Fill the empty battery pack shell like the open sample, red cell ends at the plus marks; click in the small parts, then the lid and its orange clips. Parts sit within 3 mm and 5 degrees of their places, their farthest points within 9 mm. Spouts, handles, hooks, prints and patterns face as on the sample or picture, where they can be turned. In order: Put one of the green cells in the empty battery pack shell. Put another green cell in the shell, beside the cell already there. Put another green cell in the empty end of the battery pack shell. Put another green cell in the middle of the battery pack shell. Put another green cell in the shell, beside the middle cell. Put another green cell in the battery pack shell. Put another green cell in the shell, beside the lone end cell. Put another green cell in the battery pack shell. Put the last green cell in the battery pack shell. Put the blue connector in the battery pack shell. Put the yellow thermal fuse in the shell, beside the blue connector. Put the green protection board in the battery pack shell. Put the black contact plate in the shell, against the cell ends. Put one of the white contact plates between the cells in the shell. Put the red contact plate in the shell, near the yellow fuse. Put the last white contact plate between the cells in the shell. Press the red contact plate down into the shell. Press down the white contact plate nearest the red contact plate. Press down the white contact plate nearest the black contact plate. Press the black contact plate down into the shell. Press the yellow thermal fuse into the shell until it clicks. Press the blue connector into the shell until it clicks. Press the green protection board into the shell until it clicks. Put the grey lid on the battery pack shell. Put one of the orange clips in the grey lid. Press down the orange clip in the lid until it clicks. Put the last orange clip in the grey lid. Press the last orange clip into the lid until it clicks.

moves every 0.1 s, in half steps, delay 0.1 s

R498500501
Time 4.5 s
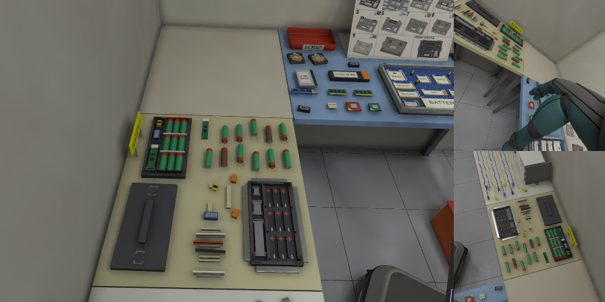C549 R659621399500600500413500549081t513490603i518589604m503590605e713602322

B503499503
B510495510
B520490519
B530485529
B540482538
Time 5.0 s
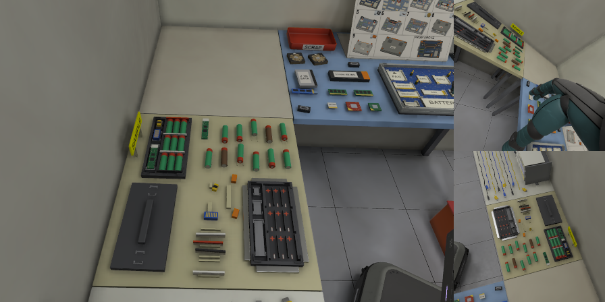C549 R653621402500600500411500546081t513490603i518589604m503590605e710602326

B548478546
B555476553
B560474557
B563473560
B563472561
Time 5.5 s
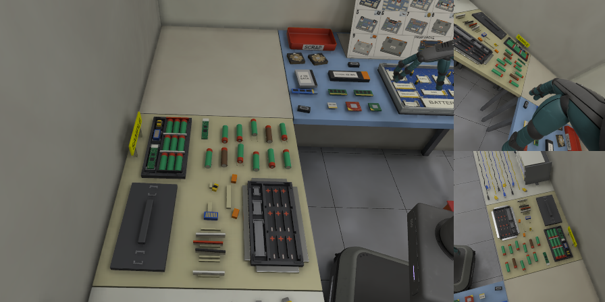C549 R615621416500600500404500527081t513490603i518589604m503590605e686602354

B563472561
B560473558
R498500501 B556475554
B550478548
B543481541
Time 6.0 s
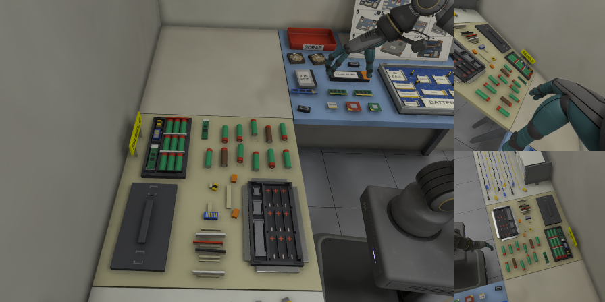C549 R579621421500600500400500509081t513490603i518589604m503590605e663602372

B534485533
B524489524
B513493514
hold
hold
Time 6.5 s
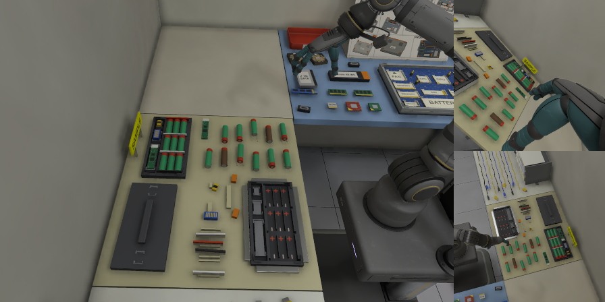C549 R561622421500600500400500499081t513490603i518589604m503590605e647602381

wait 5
Ri501500500m501500500
Ri502500500m502500500
hold
hold
hold
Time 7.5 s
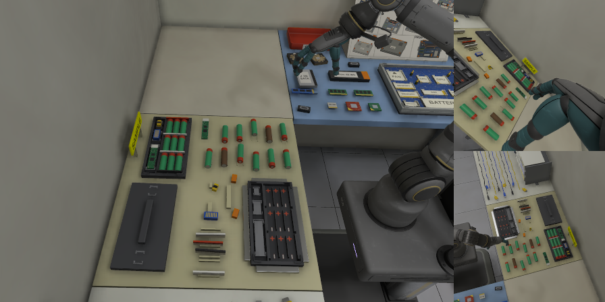C549 R562621421500600500400500499081t513490603i520589604m505590605e647602381

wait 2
R491514505t500504501i500492501m500495500
R480532511t500510501i500487501m500489500
R464560518t500511501i500486501m500488500
R449584525t500513500i500489500m500488500
R439608531t500511500i500489500m500488500
R430624536500500500500t500511500i500490500m500488500
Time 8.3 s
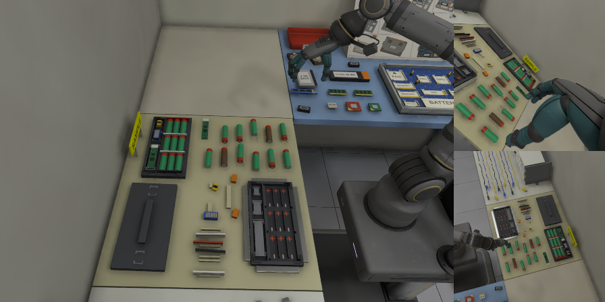C549 R557629423500600500400500499061t513501605i520574606m505577605e644601381

R426632539t500512500i500490500m500488500
R423636540t500510500i500495500m500495500
R423634540t500503500i500496500m500495500
R423632540503500501500t500503500
R431626540t500503499i500497499m500497499
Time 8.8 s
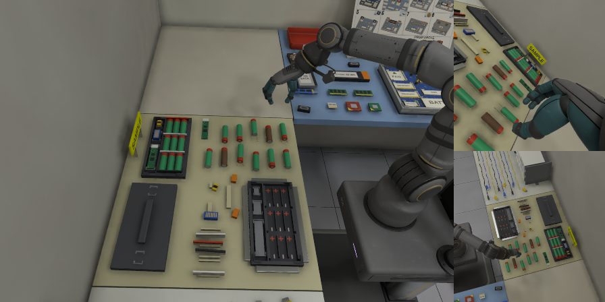C549 R543655430501600499400501499034t513516605i520562606m505563605e623599379

R442616536t501512497i500494498m500494498
R462596525t500501500i500501500m500499500
R479570513m500501501
R491540505i500503501
R496518501
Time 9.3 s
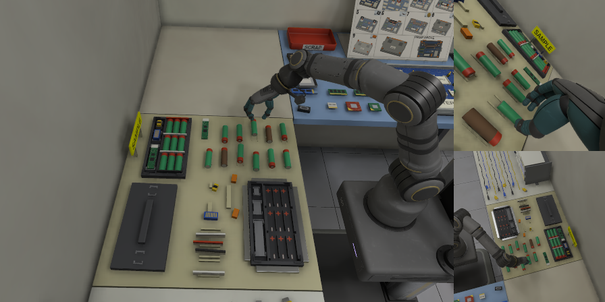C549 R532678436500600500400500499028t513520604i520560605m505560605e598606378

hold
R500502500
hold
hold
R492514496500498500500
R487526494
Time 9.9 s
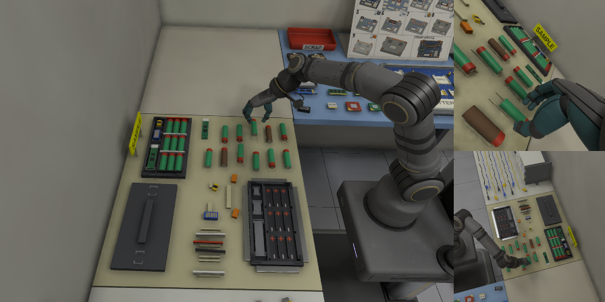C549 R532680437500600500400500499030t513518604i520560605m505560605e598606378

R485538494
R491536499
R496528499
R500514500
hold
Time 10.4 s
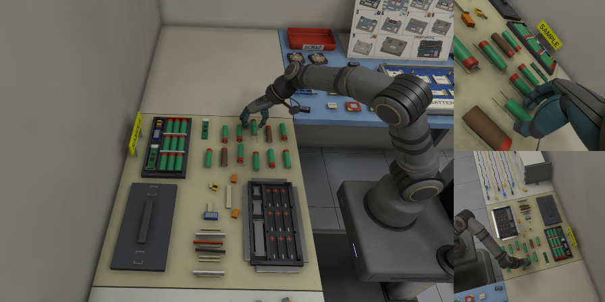C549 R530686436500600500400500498030t513518604i520560605m505560605e595608379

hold
hold
Rt500506500i500495500m500495500
hold
Ri500495500m500495500
Rt500504500i500494500m500495500
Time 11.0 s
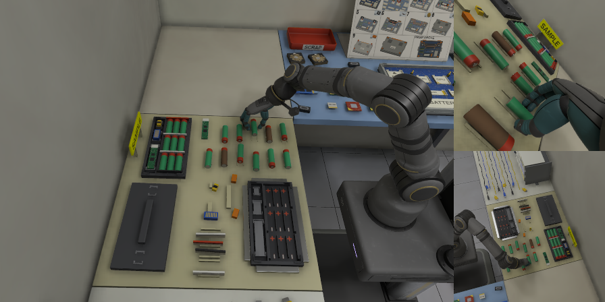C549 R530687436500600500400500498021t513523605i520556605m505556605e594608379

Rt500504500i500495500m500495500
Rt500504500i500494500m500495500
Rt500501500i500498500m500499500
Rt500505499i500497499m500498499
Rt501510497i499496498m500496498
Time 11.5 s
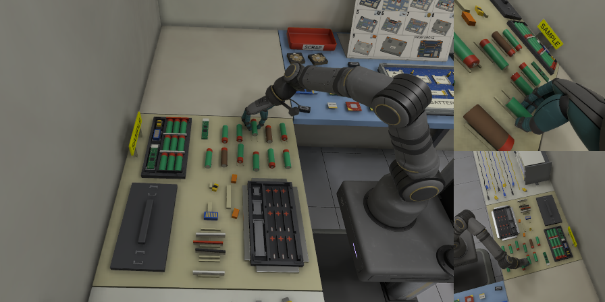C549 R530686436500600500400500498015t513524605i520552606m505552606e594608379

Rt501512496i499494498m500495497
R500492500
R500476500t501512497i499493498m500494498
R501454491
R504432473
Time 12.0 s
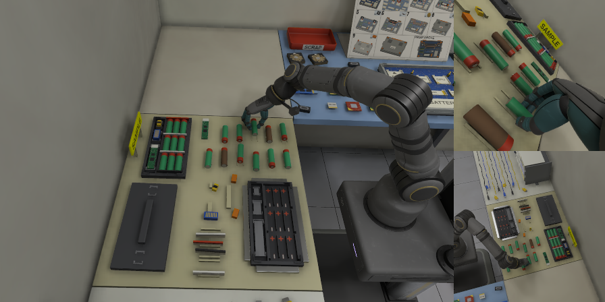C549 R530685436500600500400500498014t513526604i520552606m506552605e595608379

R512434439
R520454401
R527478369497502499500
R530496353
R528500348
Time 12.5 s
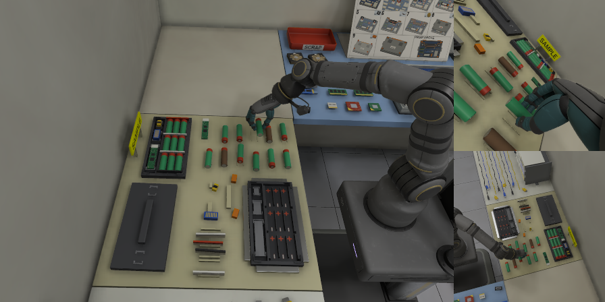C549 R533675419500600500400500499014t513526605i520552606m506552606e619599377

R527498346500500500500
R525494346
R528496348501502502500
R528500356
R526506367500502500500
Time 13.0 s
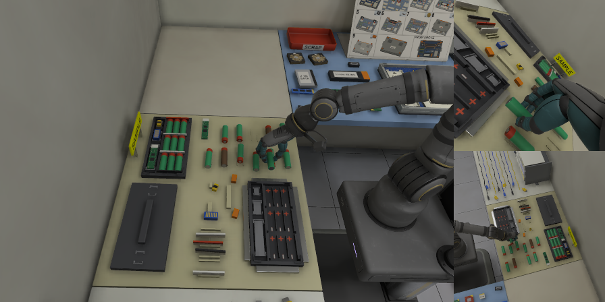C549 R538675391500600500400500499014t513526605i520552606m506552606e636600381

R521514396
R512526435
R506528468
R501520489
hold
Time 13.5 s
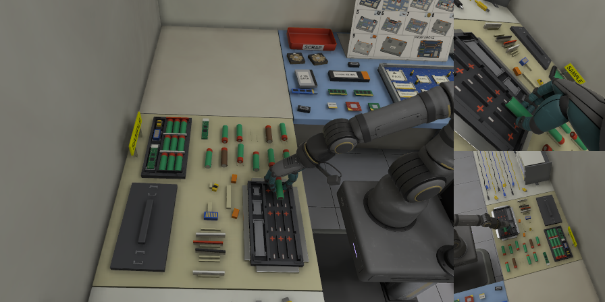C549 R542678371500600500400500500014t513526605i520552606m506552606e640600377

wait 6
R499500503
hold
hold
hold
R499508503500502500500
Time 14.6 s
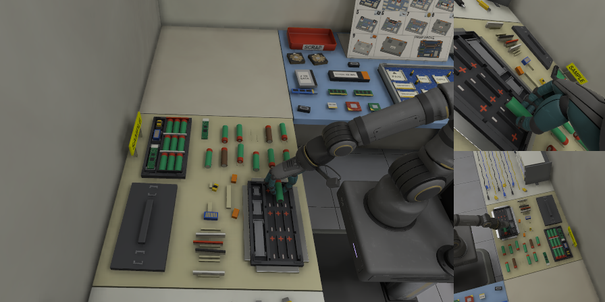C549 R542679371500600500400500500014t513526605i520552606m506552606e640600377

R499516503500504500500
R499524503
R498522501
R498516501
hold
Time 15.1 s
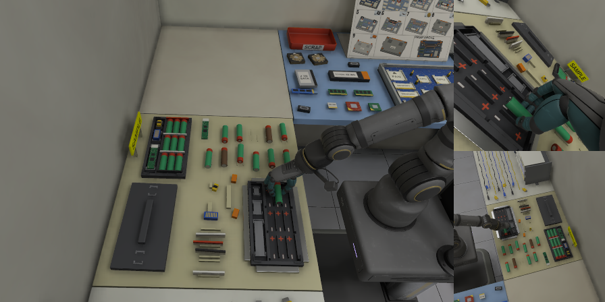C549 R542683371500600500400500502014t513526605i520552606m506552606e638599376

hold
hold
Rt501509497i499495498m499496498
Rt500503499i500498499m500498499
Rt500499500i500501500m500501500
Rt500499500i500502500m500502500
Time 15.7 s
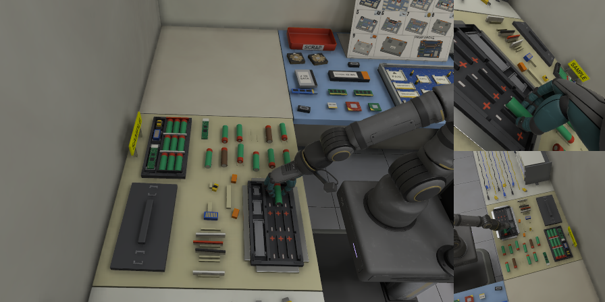C549 R542684371500600500400500502015t513524605i520552605m506552605e637599376

Rt500499500i500502500m500502500
Rt500498500i500503500m500503500
Rt500496500i500505500m500505500
Rt500497500i500504500m500504500
hold
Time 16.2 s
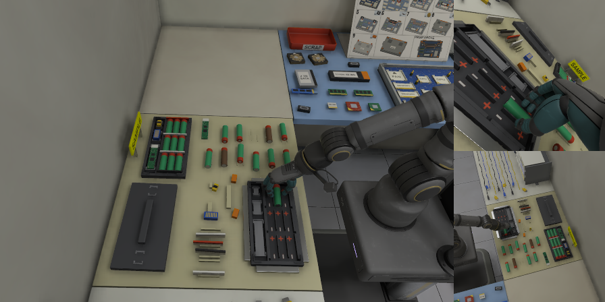C549 R542684371500600500400500502023t513521605i520557605m506557605e637599376

hold
R501498502
R501482502t500501500
R497466505
R487452530
R476452563499502498500
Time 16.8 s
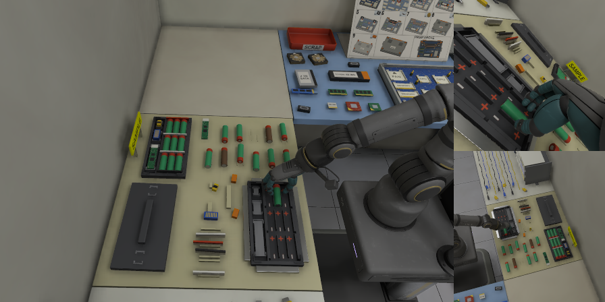C549 R542679372500600500400500502024t513521605i520558605m506558605e639600377

R464464602499504498500
R455482626499506498500
R451498634500506500500
R455508624
R468522588503504501500
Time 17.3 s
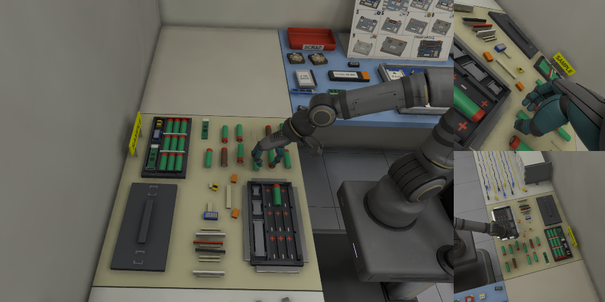C549 R535675392501600499400501505024t513521605i520558605m506558605e633599379

R483530552
R492526521
hold
R499506503
hold
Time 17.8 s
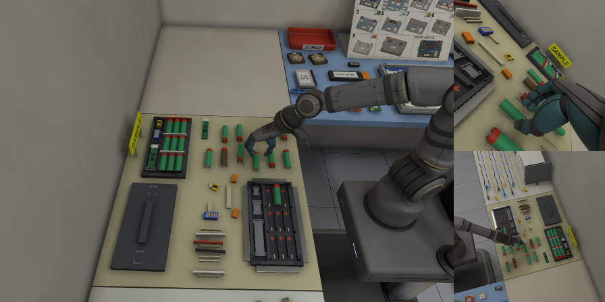C549 R531679401500600500400500506024t513521605i520558605m506558605e624599378

hold
hold
R493514498t500497500i500503500m500503500
R486528496
R485540494500498500500i500502500
R491540497
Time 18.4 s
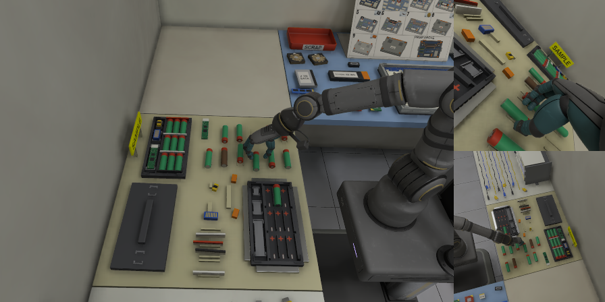C549 R530682401500600500400500506029t513519605i520560605m506561605e622599377

R496528499
hold
hold
hold
R500500500
